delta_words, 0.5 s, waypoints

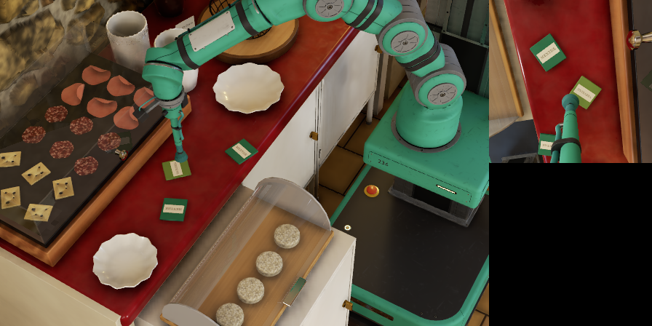R -235 1527 1286, 1 100 0, -85 1 53, 40. Camera 1605, -4 77 64, 100 5 0

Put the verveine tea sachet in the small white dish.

R left 19 down 43 away 23 tipleft 1
